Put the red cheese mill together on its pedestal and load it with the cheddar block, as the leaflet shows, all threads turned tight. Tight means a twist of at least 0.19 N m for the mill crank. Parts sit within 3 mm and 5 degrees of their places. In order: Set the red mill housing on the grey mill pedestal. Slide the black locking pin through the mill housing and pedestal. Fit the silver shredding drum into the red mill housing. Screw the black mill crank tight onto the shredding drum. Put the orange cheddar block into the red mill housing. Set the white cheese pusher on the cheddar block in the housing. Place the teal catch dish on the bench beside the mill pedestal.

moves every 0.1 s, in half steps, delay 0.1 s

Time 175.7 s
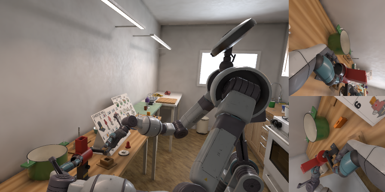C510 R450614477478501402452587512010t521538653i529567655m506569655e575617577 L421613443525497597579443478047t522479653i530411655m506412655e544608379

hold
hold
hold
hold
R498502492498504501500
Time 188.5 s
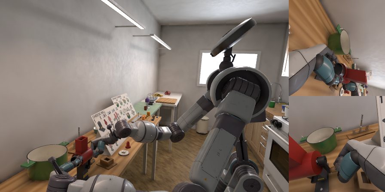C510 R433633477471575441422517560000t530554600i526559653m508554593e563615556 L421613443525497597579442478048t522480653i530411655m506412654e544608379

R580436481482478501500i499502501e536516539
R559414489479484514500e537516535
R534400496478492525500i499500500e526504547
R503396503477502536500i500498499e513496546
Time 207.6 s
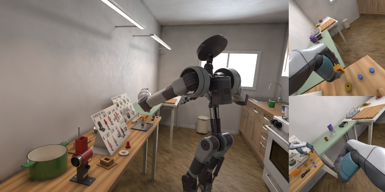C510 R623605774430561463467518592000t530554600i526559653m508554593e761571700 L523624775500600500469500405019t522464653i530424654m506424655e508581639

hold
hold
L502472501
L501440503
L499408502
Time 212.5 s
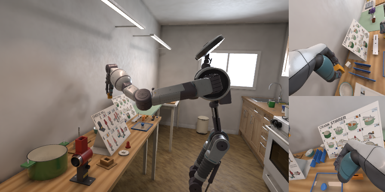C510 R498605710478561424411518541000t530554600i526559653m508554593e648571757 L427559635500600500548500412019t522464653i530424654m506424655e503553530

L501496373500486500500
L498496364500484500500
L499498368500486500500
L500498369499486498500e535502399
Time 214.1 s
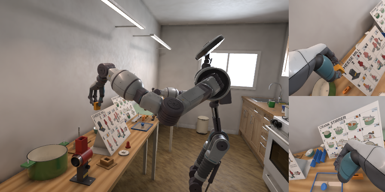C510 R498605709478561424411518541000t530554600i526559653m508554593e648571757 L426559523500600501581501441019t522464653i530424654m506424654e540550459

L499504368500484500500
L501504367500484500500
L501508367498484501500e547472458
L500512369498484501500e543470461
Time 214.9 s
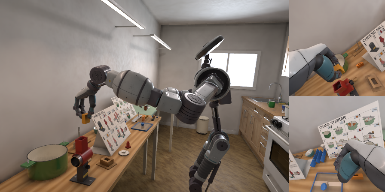C510 R498605710478561424411518541000t530554600i526559653m508554593e648571757 L426564470499600501592501460019t522464653i530424654m506424654e556542445

L501552442498490501500
L499538473498494501500
L500516492
L500504500
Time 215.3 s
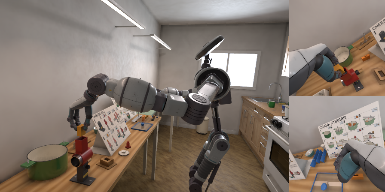C510 R498605709478561424411518541000t530554600i526559653m508554593e648571757 L425574456499600501594501467019t522464653i530424654m506424654e560542442

hold
hold
hold
hold
L501500502
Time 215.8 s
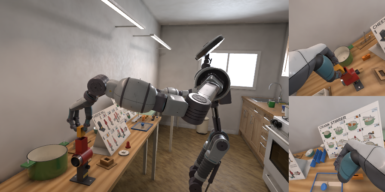C510 R498605709478561424411518541000t530554600i526559653m508554593e648571757 L425574456499600500594501467019t522464653i530424654m506424654e560542442

L499500504
hold
hold
hold
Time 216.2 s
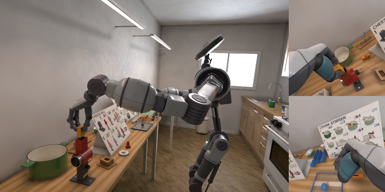C510 R498605710478561424411518541000t530554600i526559653m508554593e648571757 L425574456499600500594501467019t522464653i530424654m506424654e560542442

L502510506501496502500
L501520510
L502526506500496500500
L501530502500498500500
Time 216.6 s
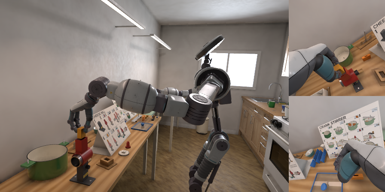C510 R498605710478561424411518541000t530554600i526559653m508554593e648571757 L426578458498600501595502470019t522464653i530424654m506424654e562543441

L498530501
L500528500
L500518500
hold
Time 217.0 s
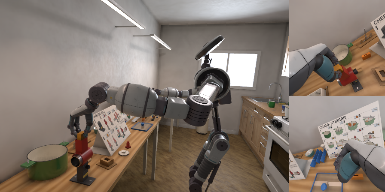C510 R498605709478561424411518541000t530554600i526559653m508554593e648571757 L425583457498600501595502470019t522464653i530424654m506424654e562544441

hold
hold
Lt500496499i500503499m500502499
L500498500t500499500i500501500m500501500
Lt500501500i500499500m500499500
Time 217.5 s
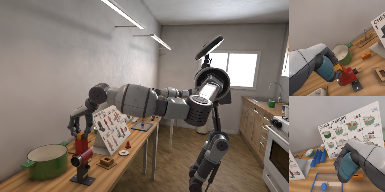C510 R498605710478561424411518541000t530554600i526559653m508554593e648571757 L425583458498600501595502470020t522464653i530424654m506424654e562544441

Li500499500
L500498500t500501500i500499500m500499500
L500496500i500498500m500498500
L500482500t500505500i500495500m500495500
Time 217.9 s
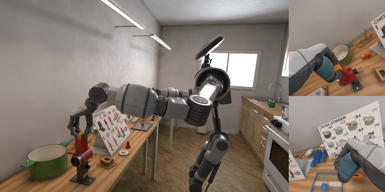C510 R498605710478561424411518541000t530554600i526559653m508554593e648571757 L425583458498600501595502470023t521466653i530422655m506423654e562544441

L500464500t500508500i500491500m500490500
L502446499t500510500i500488500m500488500
L503434503t500511500i500488500m500487500
L501408510502494501500t500511500i500488500m500488500
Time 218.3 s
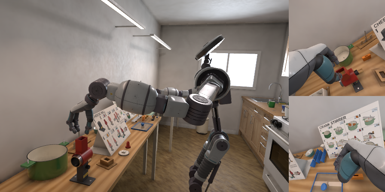C510 R498605709478561424411518541000t530554600i526559653m508554593e648571757 L426574457498600500595502470044t521475653i530411655m506411654e561542441

L501386518504488501500t500511500i500489500m500489500
L500380539506484500500t500510500i500490500m500490500
L501390564506482500500t500506500m500494500e473484514
L499408587506484500500t500502500
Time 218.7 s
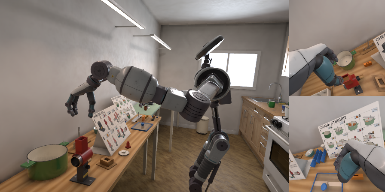C510 R498604709478561424411518541000t530554600i526559653m508554593e648571757 L426554462497600503597504477068t521487653i530398655m506398655e558539443

L499422602507484502500
L498442615507484502500
L497452621507484502500
L497464625506484500500
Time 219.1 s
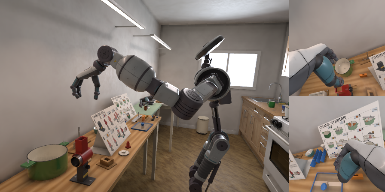C510 R498605709478561424411518541000t530554600i526559653m508554593e648571757 L426535486495600508599506491073t521489653i530395655m506395655e548539449

L498476629506484500500
L498486631507484502500e450512545
L498494631507484502500e450514547
L500500631507484502500e447520556
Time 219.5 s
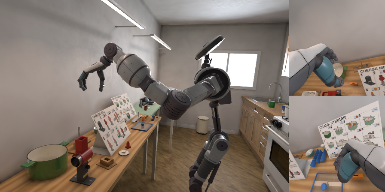C510 R498605710478561424411518541000t530554600i526559653m508554593e648571757 L426531511493599512600507502073t521489653i530395655m506395655e539541457

L498510631506486500500e446522562
L498512631507486502500e447520566
L498518631507484502500e448522570
L500528631506484500500e448526574
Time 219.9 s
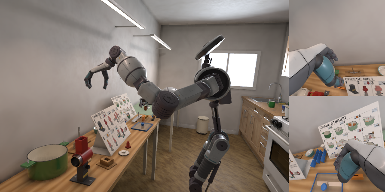C510 R498605709478561424411518541000t530554600i526559653m508554593e648571757 L425532542489598516598508516073t521489653i530395655m506395654e525547473

L499528629506484500500e450524578
L497532627507484502500e453526581
L498536625507484502500e459526586
L500546624506484500500e464528588
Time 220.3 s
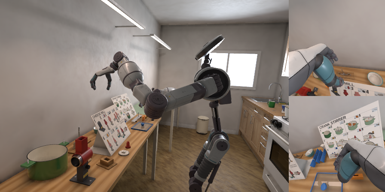C510 R498605710478561424411518541000t530554600i526559653m508554593e648571757 L425538570486597520596508528073t521489653i530395655m506395654e515552491

L498546625507484502500e466528590
L497552621505484503500e471530591
L499558620505484503500e477532593
L501556618507484502500e482530594
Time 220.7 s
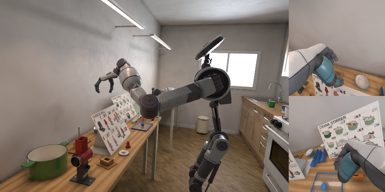C510 R498605709478561424411518541000t530554600i526559653m508554593e648571757 L425549596483596523591507540073t521489653i530395655m506395655e509559511

L500564614507484502500e488532592
L499574612507484502500e492536593
L499572610507484502500e496534592
L500578606505484503500e502534591
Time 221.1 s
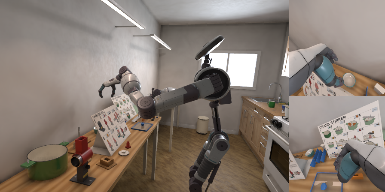C510 R498605709478561424411518541000t530554600i526559653m508554593e648571757 L424562621479594526586505551073t521489653i530395655m506395655e507565531

L499586602505484503500e507536589
L499588596507484504500e515536585
L499594589507484504500e518538582
L499602581507484502500e521538577
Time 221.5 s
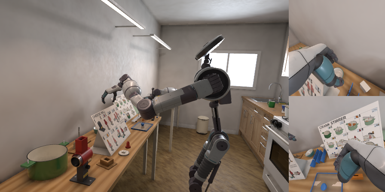C510 R498605710478561424411518541000t530554600i526559653m508554593e648571757 L424580643474593527579504562073t521489653i530395655m506395655e509573550

L497612573507484502500e526540574
L496614561507484502500e528538565
L497618551507484502500e530538558
L494606533505486503500e527534545
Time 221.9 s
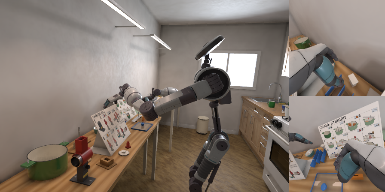C510 R498605710478561424411518541000t530554600i526559653m508554593e648571757 L423604658470591528571501571073t521489653i530395655m506395655e515581565

L494582516505490503500e522526529
L495546505503494503500e514514513
L498522501502496501500
hold
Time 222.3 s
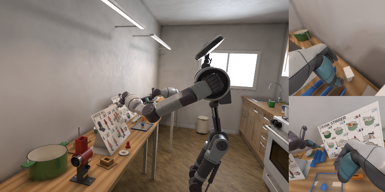C510 R498604710478561424411518541000t530554600i526559653m508554593e648571757 L422618662467590529566500575073t521489653i530395655m506395655e518584569

hold
hold
L490502515t500496500i500504500m500504500
L481506530t500494500i500505500m500505500
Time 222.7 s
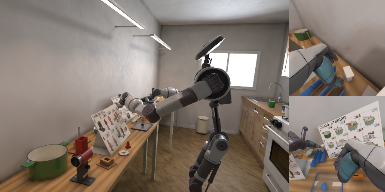C510 R498605710478561424411518541000t530554600i526559653m508554593e648571757 L422619662467590529565500576073t521489653i530395655m506395655e518585569

L478518533i500505500m500505500
L479534529t500496500i500505500m500505500
L480540520t500496500i500505500m500505500
L483534515t500496500i500505500m500505500
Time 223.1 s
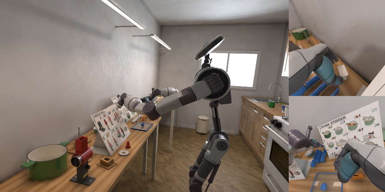C510 R498605710478561424411518541000t530554600i526559653m508554593e648571757 L417624669467590529565500576060t521483653i530402655m506402655e519581580

L487532512t500496500i500505500m500505500
L490530509t500496500i500505500m500505500e498486517
L491526506t500496500i500505500m500505500e492482510
L491520505t500496500i500505500m500505500e494486510
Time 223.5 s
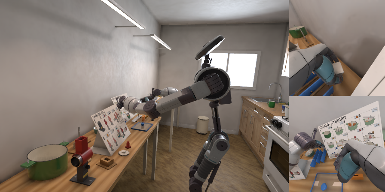C510 R498605709478561424411518541000t530554600i526559653m508554593e648571757 L414631671467590529565500576050t521479653i530408655m506408655e520580584

Lt500496500i500505500m500505500e498494507
Lt500496500i500505500m500505500
L500498500t500495500i500505500m500505500
Lt500499500i500505500m500505500
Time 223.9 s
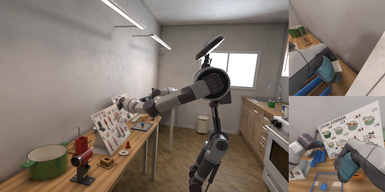C510 R498605710478561424411518541000t530554600i526559653m508554593e648571757 L413633672467590529565500576039t521474653i530414655m506414655e519578585

Lt500496499i500502499m500501499
Lt501489498i500505499m500502499
Lt501481496i500509497m500504498
Lt501482496i500510497m500505498
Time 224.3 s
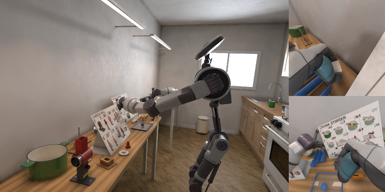C510 R498605710478561424411518541000t530554600i526559653m508554593e648571757 L413633672467590529565500576036t522473653i530416655m506416654e519578585

L499496498t501482496i500512497m500507498
L498486499e490488494
L498468501e480474489
L501454502e480474487
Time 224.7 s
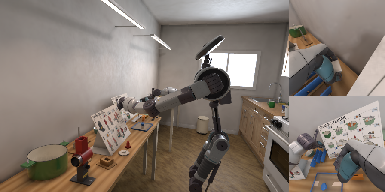C510 R498605710478561424411518541000t530554600i526559653m508554593e648571757 L413632672467590529565500576035t522472653i530416654m506416654e519577584

L500454500e485482490
L500462500e490488494
L500474500
hold
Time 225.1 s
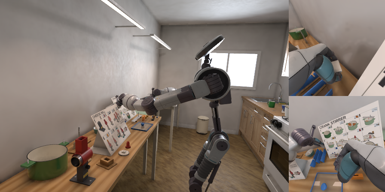C510 R498605709478561424411518541000t530554600i526559653m508554593e648571757 L413623672467590529565500576035t522472653i530416654m506416654e515573582

hold
hold
R502480499 L508466498
R504458499 L519434495
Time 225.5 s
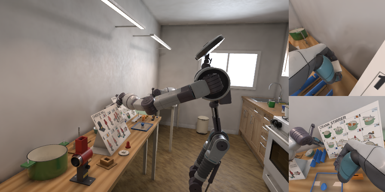C510 R498605710478561424411518541000t530554600i526559653m508554593e648571757 L413622672467590529565500576035t522472653i530416654m506416654e515572582

R506434498 L539404490e481484462
R508428498 L555394483e479484454
R508420498 L559384482e478482458
R508422498 L554384485e480474470
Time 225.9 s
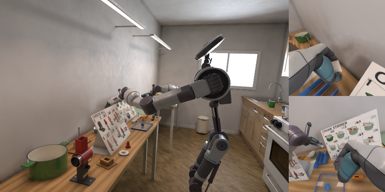C510 R499592709477561424411518541000t530554600i526559653m508554593e649566759 L421604670466589529565500576035t522472653i530416654m506416654e512570574

R506422498 L535378491e478458489
R506420498 L512370499e479440508
R506420500 L477378508e481426528
R506422500 L446390517e483416544
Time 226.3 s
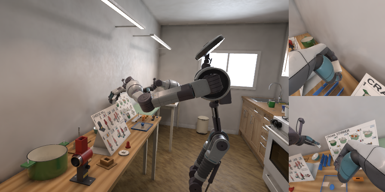C510 R501573709477561424411518541000t530554600i526559653m508554593e648558762 L428574667466590529566500576035t522472653i530416654m506416654e506558572

R504434499 L427420522e489422553
R502446499 L427448520e497436551
R502468499 L454478513e500464531
L483490505
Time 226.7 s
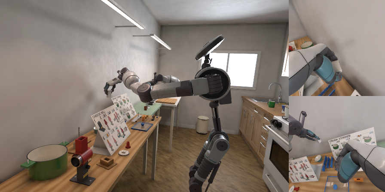C510 R502560709478561424411518541000t530554600i526559653m508554593e647554763 L414559671468590528565500576035t522472653i530416654m506416654e505544582

hold
L501498498501498502500
hold
hold
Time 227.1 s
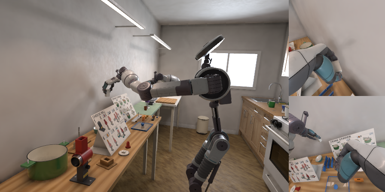C510 R502559708478561424411518541000t530554600i526559653m508554593e647554763 L413559671467590529565500576035t522472653i530416654m506416654e505544582

hold
hold
R500498500 B500501502
B501503510
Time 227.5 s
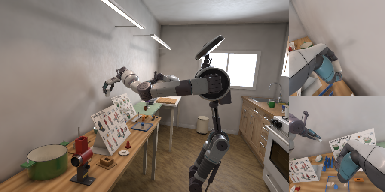C510 R502559709478561424411518541000t530554600i526559653m508554593e646554763 L413559672467590528565500576035t522472653i530416654m506416654e505544581

B502506523
B504509535
B505512546
B505514555
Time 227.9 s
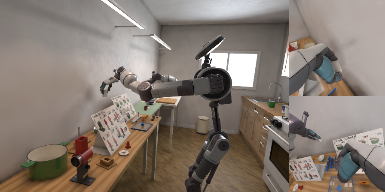C510 R492559696483561422408518534000t530554600i526559653m508554593e628554760 L407559652464590525559501581035t522472653i530416654m506416654e505544566

B505516564
B506518570
B507520575
B507521578
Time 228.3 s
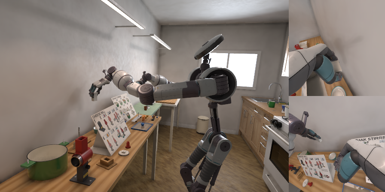C510 R471559659499561421403518515000t530554600i526559653m508554593e590554748 L396559600460590518542500591035t522472653i530416654m506416654e509544533

B507521579
R500500498 B506520578
B506519575
B506518571
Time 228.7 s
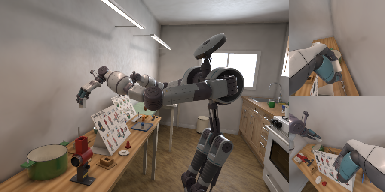C510 R456560610518561423402519492000t530554600i526559653m508554593e552554725 L396560534457590509520500598035t522472653i530416654m506416654e523544497

B506517564
B505515556
B504512547
B503509537
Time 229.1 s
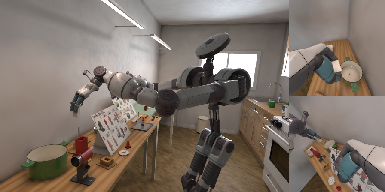C510 R452559570532561428405519474000t530554600i526559653m508554593e527554702 L408559485456590501502500600035t522472653i530416654m506416654e538544473

B503506525
B502503512
hold
hold
